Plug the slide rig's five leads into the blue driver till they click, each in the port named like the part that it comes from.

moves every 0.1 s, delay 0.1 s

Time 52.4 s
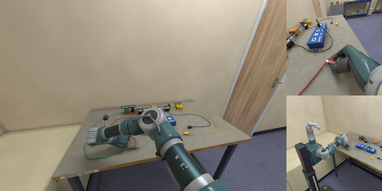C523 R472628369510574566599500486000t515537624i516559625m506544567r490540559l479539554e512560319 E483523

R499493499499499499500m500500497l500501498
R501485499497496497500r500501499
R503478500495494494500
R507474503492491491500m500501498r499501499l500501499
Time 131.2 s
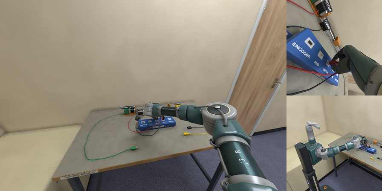C523 R527616406549585520482487597000t512538623i516561626m506544566r490541559l479540554e567554318 E483523

R500503498
hold
Rm500501499r499501499l500501499
hold
R500503498500500499500t502511496i502484494m500501499r500501499l500501499
R499501498500500497500t502513496i502483494r500501499
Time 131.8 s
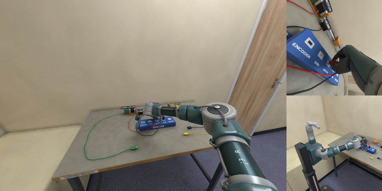C523 R527616406549585520482488598000t512538623i516561626m506545563r490542556l478542552e567554318 E483523

R498499498500500495500i502482494
R498499498500500495500t503514495i503483494
R498499498501500496500
R497499498
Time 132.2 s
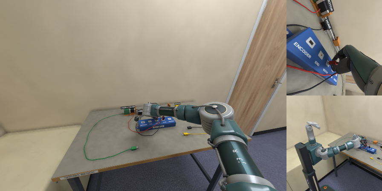C523 R526616406554582520481489598000t512537624i516560626m507545563r490543556l478542551e565554318 E483523

hold
R499500498500500501500
R500500498499500502500
R501501498499500504500
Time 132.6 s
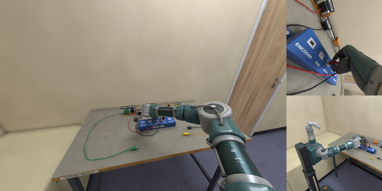C523 R526616406555581521481488597000t512537624i516560626m507545563r490543556l478542551e565554318 E483523

R502501499499500506500
R503501499499500506500t505515495
R503502499499500505500
hold
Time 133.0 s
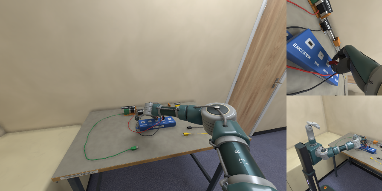C523 R527616406548586520482488598000t512537624i516560626m507545563r490543556l478542551e568555318 E483523

hold
hold
R500502499499502500500
R500501499499504500500
